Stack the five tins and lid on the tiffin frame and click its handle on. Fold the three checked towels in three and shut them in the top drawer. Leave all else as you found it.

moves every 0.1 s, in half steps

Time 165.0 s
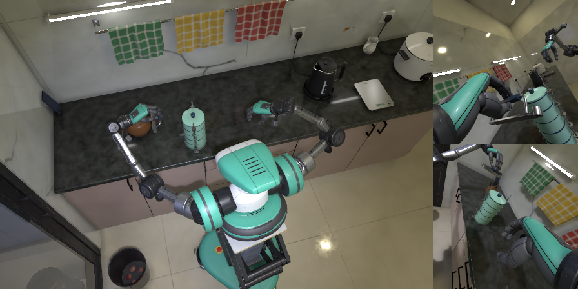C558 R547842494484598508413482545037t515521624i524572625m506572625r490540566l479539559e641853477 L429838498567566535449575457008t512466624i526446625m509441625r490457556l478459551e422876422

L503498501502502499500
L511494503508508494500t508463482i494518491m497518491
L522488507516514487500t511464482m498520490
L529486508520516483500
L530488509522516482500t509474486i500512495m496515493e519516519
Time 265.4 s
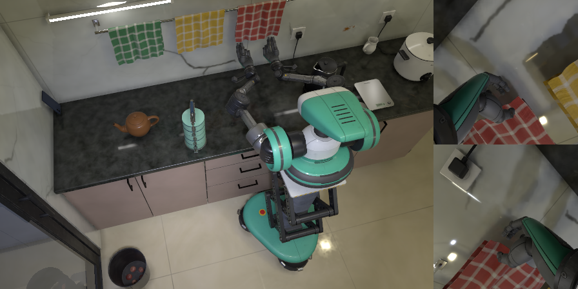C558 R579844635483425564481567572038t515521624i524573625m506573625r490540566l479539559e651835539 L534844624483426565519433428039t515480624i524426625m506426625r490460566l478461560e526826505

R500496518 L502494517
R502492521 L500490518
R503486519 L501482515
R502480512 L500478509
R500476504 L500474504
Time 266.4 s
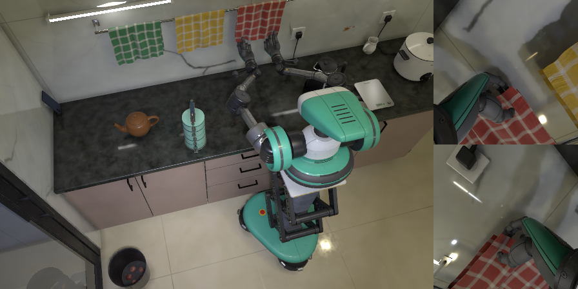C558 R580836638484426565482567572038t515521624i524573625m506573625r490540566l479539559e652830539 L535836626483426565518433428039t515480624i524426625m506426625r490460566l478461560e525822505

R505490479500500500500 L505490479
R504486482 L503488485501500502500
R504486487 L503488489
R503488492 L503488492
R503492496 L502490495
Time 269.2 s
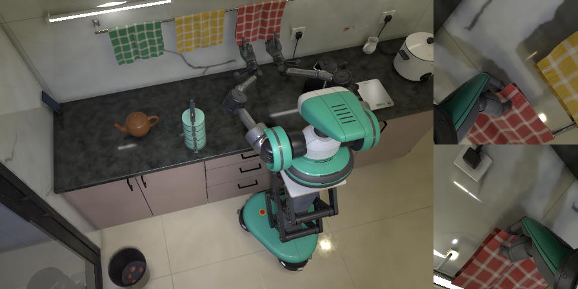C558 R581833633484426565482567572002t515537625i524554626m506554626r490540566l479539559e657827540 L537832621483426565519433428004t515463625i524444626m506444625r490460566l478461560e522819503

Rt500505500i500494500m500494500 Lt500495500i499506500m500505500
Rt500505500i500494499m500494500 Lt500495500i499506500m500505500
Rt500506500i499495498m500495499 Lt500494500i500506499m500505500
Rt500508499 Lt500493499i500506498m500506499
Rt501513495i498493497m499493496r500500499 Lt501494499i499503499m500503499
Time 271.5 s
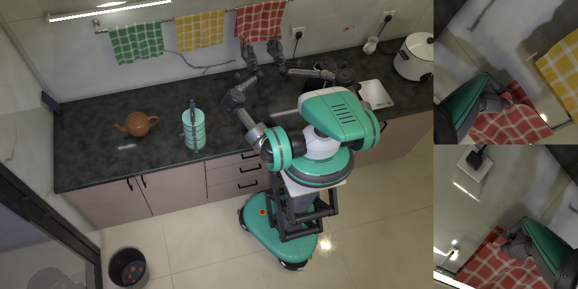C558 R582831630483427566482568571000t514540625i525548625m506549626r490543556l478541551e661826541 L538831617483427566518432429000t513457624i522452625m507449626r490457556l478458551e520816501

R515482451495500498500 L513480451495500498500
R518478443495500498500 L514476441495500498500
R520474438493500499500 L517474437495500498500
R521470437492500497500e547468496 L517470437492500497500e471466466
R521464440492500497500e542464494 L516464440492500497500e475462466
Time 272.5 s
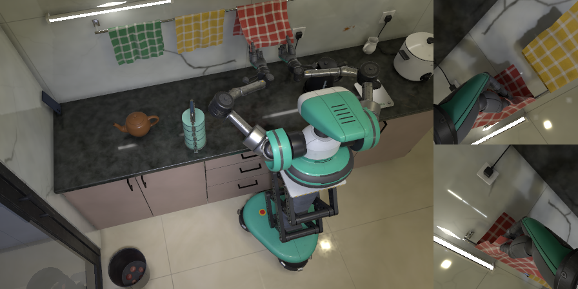C558 R593812602480437575484578561000t514540625i525548625m506549626r490543556l478541551e684812538 L546811589481436575515423438000t513457624i522452625m507449626r490457556l478458551e505800484

R520438465495502498500 L515438463495498498500e497460472
R518436466493502499500 L516438465493500499500e500462473
R518438466493500499500 L516438465493500499500
R516438467495500498500 L516438465494500497500
R517436468495500498500 L515434468494500497500
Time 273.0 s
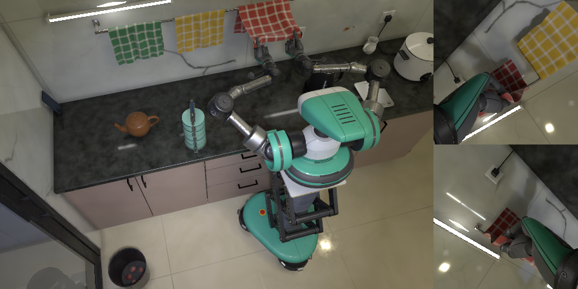C558 R598795593479442579486581557000t514540625i525547625m506549626r490543556l478541551e690803534 L550795580480442579514419443000t513457624i522452625m507449626r490457556l478458551e504791476

R516434469493500499500 L515434472493500499500
R516432474493500499500e511466483 L514434475493500499500
R515432477493500499500e506462481 L513434477492500497500
R512436480493500499500 L512436480494498497500
R511444483493500499500 L511444483495500498500
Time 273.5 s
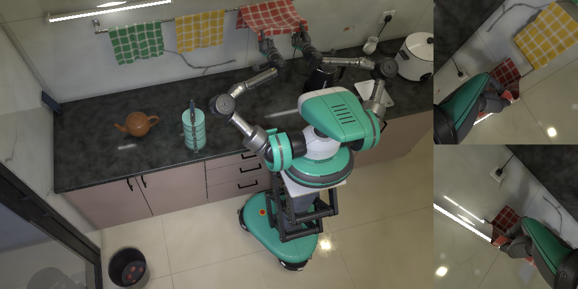C558 R602778587478447582487585551000t514540625i525547625m506549626r490543556l478541551e693795530 L554778574479447582513415449000t513457624i522452625m507449626r490457556l478458551e506784471

R510454488495500498500 L509454486495500498500e511476486
R507464492 L506464490
R505474493497500499500 L505474493497500499500
R503482494 L503484496
R501490497 L502492499
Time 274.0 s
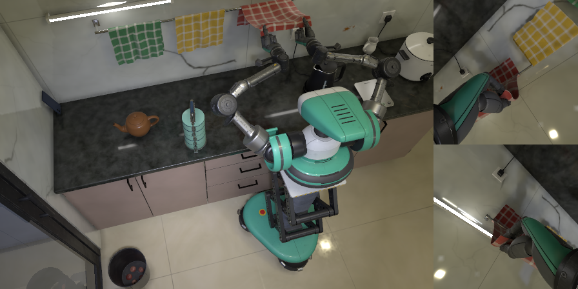C558 R603771585478450584487587548000t514540625i525547625m506549626r490543556l478541551e694791528 L555771572479450584512414451000t513457624i522452625m507449626r490457556l478458551e508780469

hold
hold
hold
hold
hold
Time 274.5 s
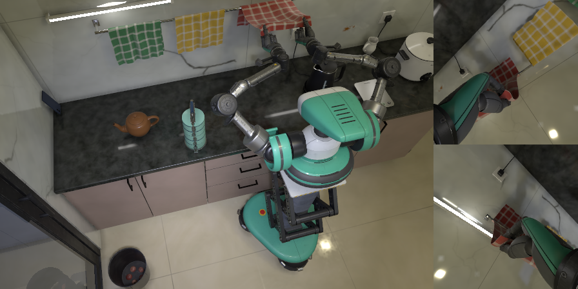C558 R603771585478450584487587548000t514540625i525547625m506549626r490543556l478541551e694791528 L555771572479450584512414451000t513457624i522452625m507449626r490457556l478458551e508780469

hold
hold
hold
hold
hold
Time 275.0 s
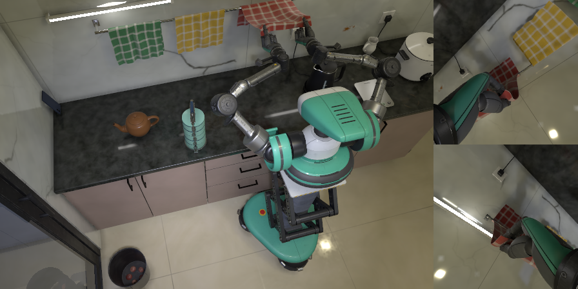C558 R603771585478450584487587548000t514540625i525547625m506549626r490543556l478541551e694791528 L555771572479450584512414451000t513457624i522452625m507449626r490457556l478458551e508780469

B498500500
B488500500
B473502500
B459503500
B449503500
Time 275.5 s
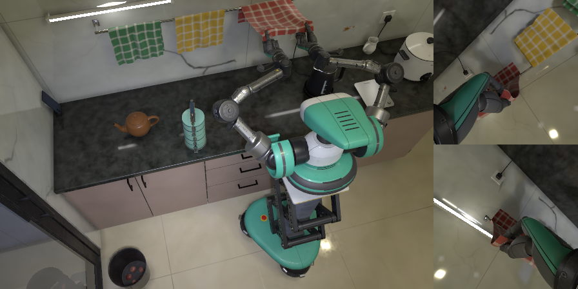C558 R605771574478450584488587548000t514540625i525547625m506549626r490543556l478541551e696791518 L557771561479450584512413451000t513457624i522452625m507449626r490457556l478458551e510780459

B444503500
L503496492 B446504500
B454503500
B465502500
B480502500
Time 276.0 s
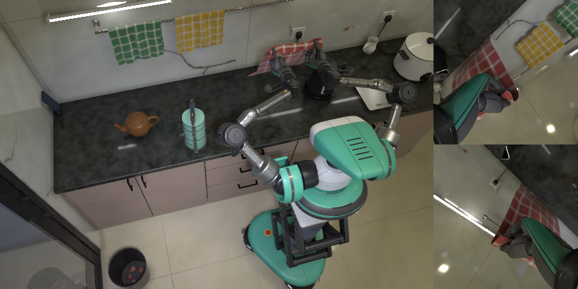C558 R610770547478450584487586549000t514540625i525547625m506549626r490543556l478541551e700791493 L562770534479449583512414451000t513457624i522452625m507449626r490457556l478458551e515780433

B493504500
B500511500
B500521500
B500533500
B500542500
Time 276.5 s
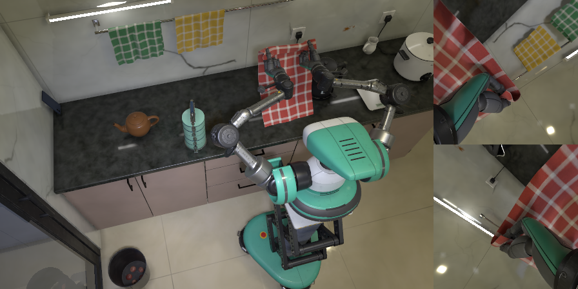C558 R601771546478450584487587548000t514540625i525547625m506549626r490543556l478541551e692791489 L553771533479450584512414451000t513457624i522452625m507449626r490457556l478458551e507780430

B500548500
B500551501
L500502504498500501500 B500551501
B501548500
B501543500
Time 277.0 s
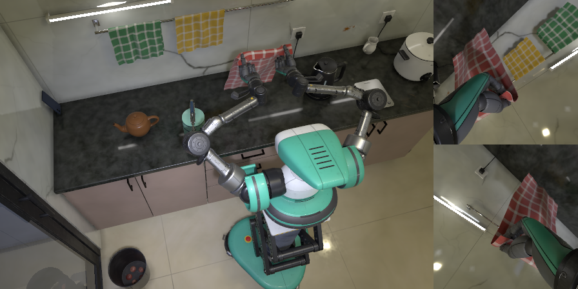C558 R574771539478450584488587548000t514540625i525547625m506549626r490543556l478541551e667791482 L525771526479450584512413451000t513457624i522452625m507449626r490457556l478458551e481780423

B500536500
B499525500
B500513500
hold
hold
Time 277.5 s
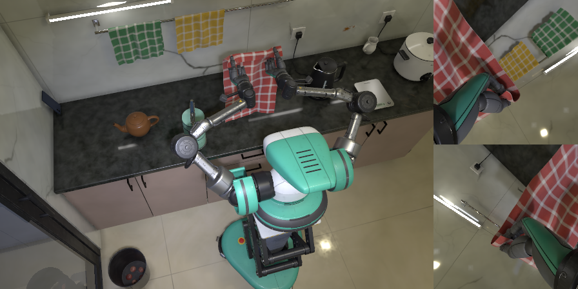C558 R565771536478450584487587548000t514540625i525547625m506549626r490543556l478541551e656791480 L517771523479450584512413451000t513457624i522452625m507449626r490457556l478458551e470780420

hold
hold
hold
hold
hold
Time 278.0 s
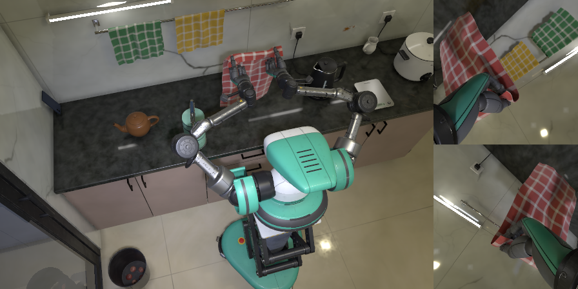C558 R565771536478450584487587548000t514540625i525547625m506549626r490543556l478541551e656791480 L517771523478450584512413451000t513457624i522452625m507449626r490457556l478458551e470780420

hold
hold
hold
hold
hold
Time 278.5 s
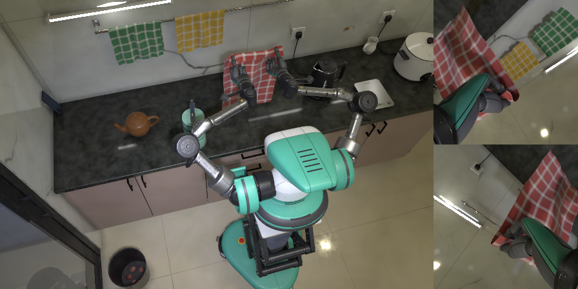C558 R565771536478450584487587548000t514540625i525547625m506549626r490543556l478541551e656791480 L517771524479450584512413451000t513457624i522452625m507449626r490457556l478458551e470780420

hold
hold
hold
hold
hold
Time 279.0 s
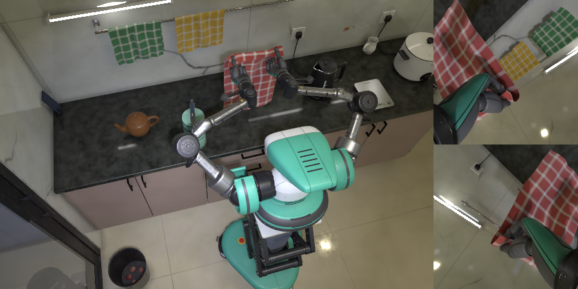C558 R566771536478450584487587548000t514540625i525547625m506549626r490543556l478541551e656791480 L517771524479450584512413451000t513457624i522452625m507449626r490457556l478458551e470780420

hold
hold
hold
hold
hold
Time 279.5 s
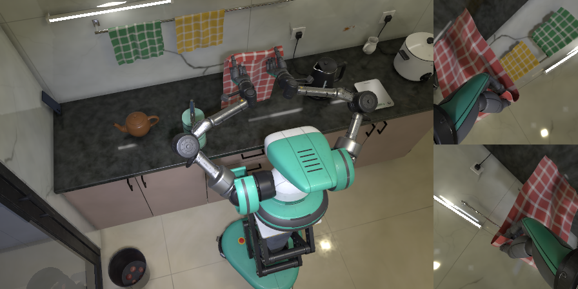C558 R565771536478450584487587548000t514540625i525547625m506549626r490543556l478541551e656791480 L517771524479450584512413451000t513457624i522452625m507449626r490457556l478458551e470780420

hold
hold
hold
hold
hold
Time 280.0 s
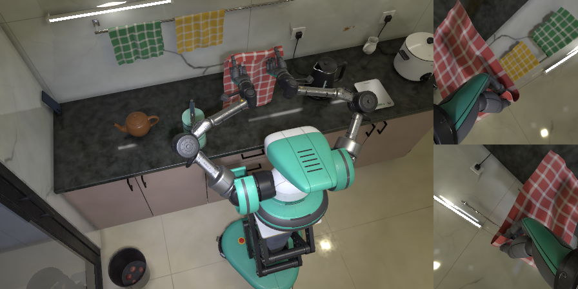C558 R565771536478450584487587548000t514540625i525547625m506549626r490543556l478541551e656791480 L517771524479450584512413451000t513457624i522452625m507449626r490457556l478458551e470780420

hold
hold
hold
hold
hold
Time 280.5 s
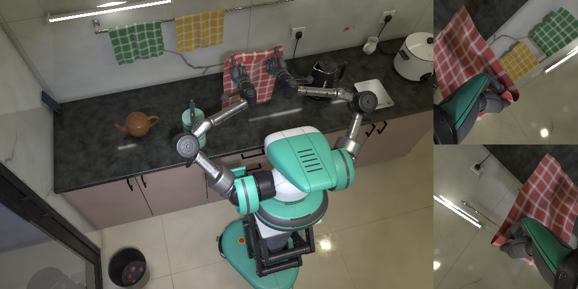C558 R565771536478450584487587548000t514540625i525547625m506549626r490543556l478541551e656791480 L517771524479450584512413451000t513457624i522452625m507449626r490457556l478458551e470780420

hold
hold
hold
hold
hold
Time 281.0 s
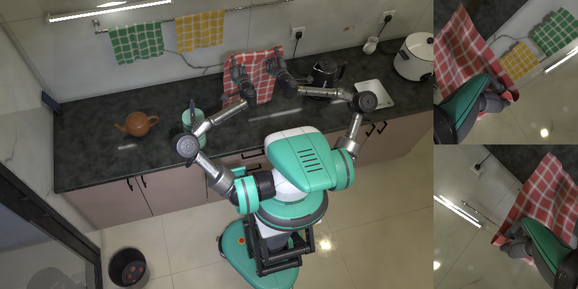C558 R565771536478450584487587548000t514540625i525547625m506549626r490543556l478541551e656791480 L517771524479450584512413451000t513457624i522452625m507449626r490457556l478458551e470780420

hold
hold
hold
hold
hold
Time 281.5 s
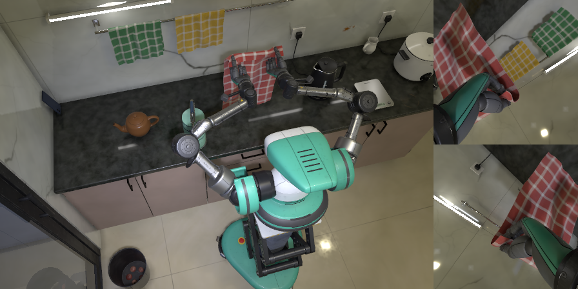C558 R565771536478450584487587548000t514540625i525547625m506549626r490543556l478541551e656791480 L517771524479450584512413451000t513457624i522452625m507449626r490457556l478458551e470780420

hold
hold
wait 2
B499501500
B490501500
B476502500
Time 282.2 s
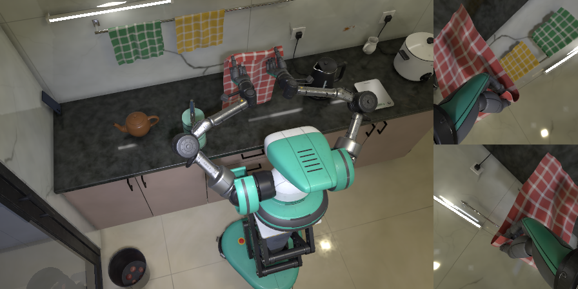C558 R565771536478450584487587548000t514540625i525547625m506549626r490543556l478541551e656791478 L517771524479450584512413452000t513457624i522452625m507449626r490457556l478458551e471780419

B461504500
B454505500
B454505501
B463504501
B478502500
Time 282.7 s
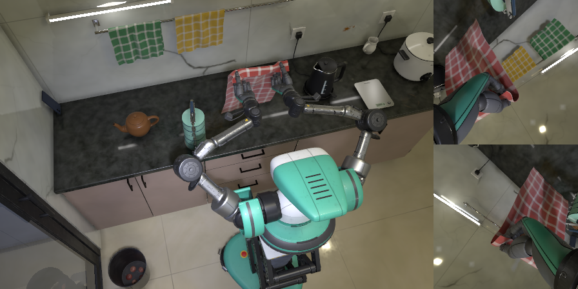C558 R569769510478449583487586549000t514540625i525547625m506549626r490543556l478541551e659791457 L521769497479449583513414451000t513457624i522452625m507449626r490457556l478458551e474780397

hold
hold
hold
hold
hold
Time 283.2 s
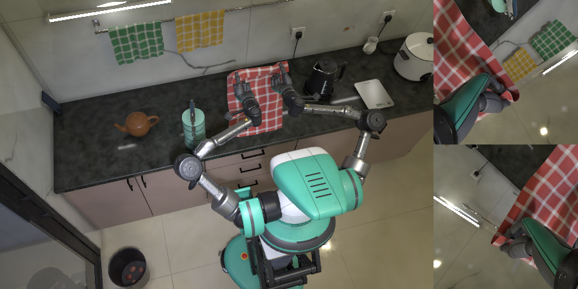C558 R569771513478450584487587548000t514540625i525547625m506549626r490543556l478541551e660791455 L521771500478450584512413452000t513457624i522452625m507449626r490457556l478458551e474780395

hold
hold
hold
hold
hold
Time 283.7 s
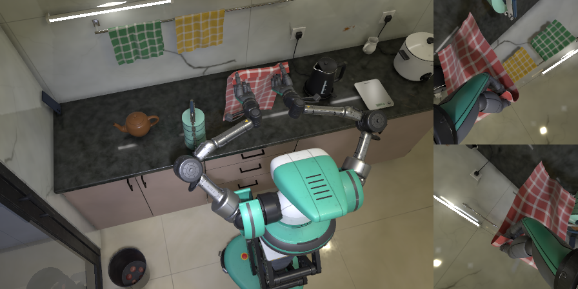C558 R569771512478450584487587548000t514540625i525547625m506549626r490543556l478541551e660791455 L521771499478450584512413452000t513457624i522452625m507449626r490457556l478458551e474780395

hold
hold
hold
hold
hold
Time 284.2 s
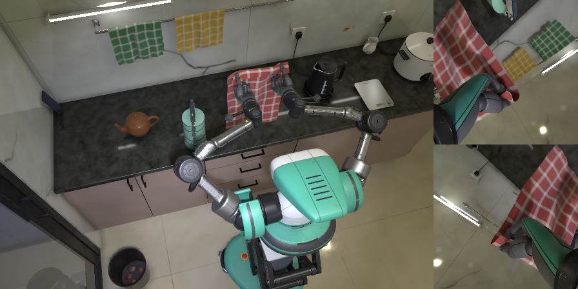C558 R569771512478450584487587548000t514540625i525547625m506549626r490543556l478541551e660791455 L521771499478450584512413451000t513457624i522452625m507449626r490457556l478458551e474780395

hold
hold
R499504503 L499504503
R497510508497500499500 L500510509497500499500
R498518517 L498518517
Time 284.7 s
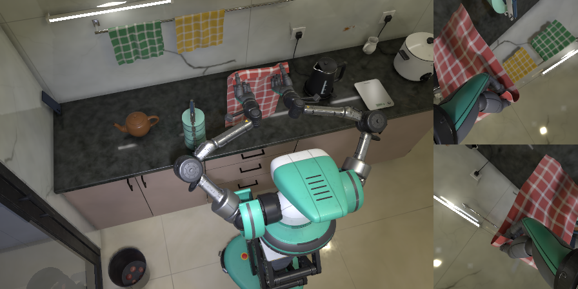C558 R569772512478451584488587548000t514540625i525547625m506549626r490543556l478541551e659792455 L521772500478450584512413452000t513457624i522452625m507449626r490457556l478458551e474780396

R496524522496500500500 L496524522496500500500
R497532529495500498500 L495532530495500498500
R494538532495500498500 L495536534495500498500
R494540537495500498500 L494540537493500499500
R493542538493500499500 L495542539493500499500
